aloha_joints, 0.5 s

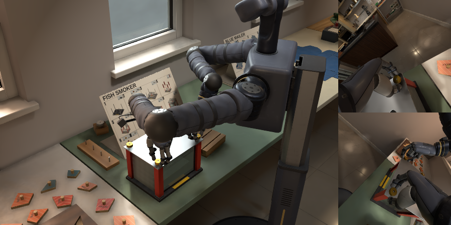R joints 75 10 -94 133 44 -75 57, 263 109 186, 1 -1 -100, 37 93 0, 28, tips 15 25 125, 25 68 126, 6 68 125, -10 43 56, -22 42 51. L joints 102 57 -116 115 110 -104 -145, 352 310 188, 0 1 -100, 93 -36 0, 28, tips 15 -25 124, 24 -68 125, 6 -68 126, -10 -43 56, -22 -42 51. Torso joints 763. Base. Camera -74 1307 1062, 30 -79 -53, -94 -35 -1
[1.772, 0.998, -2.016, 2.001, 1.915, -1.814, -2.538, 0.29, 0.015, -0.025, 0.124, 0.024, -0.068, 0.125, 0.006, -0.068, 0.126, -0.010, -0.043, 0.056, -0.022, -0.042, 0.051, 1.308, 0.176, -1.634, 2.319, 0.774, -1.303, 0.994, 0.29, 0.015, 0.025, 0.125, 0.025, 0.068, 0.126, 0.006, 0.068, 0.125, -0.010, 0.043, 0.056, -0.022, 0.042, 0.051, 0.763, 0.000, 0.000, 0.000]

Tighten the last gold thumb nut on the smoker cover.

[1.752, 1.181, -1.990, 1.900, 2.141, -1.593, -2.037, 0.34, 0.015, -0.023, 0.124, 0.024, -0.071, 0.125, 0.006, -0.071, 0.126, -0.010, -0.041, 0.064, -0.022, -0.040, 0.058, 1.469, 0.230, -1.698, 2.080, 1.540, -0.852, -0.219, 0.35, 0.015, 0.022, 0.125, 0.024, 0.071, 0.126, 0.006, 0.071, 0.126, -0.010, 0.040, 0.064, -0.022, 0.040, 0.058, 0.765, 0.000, 0.000, 0.000]
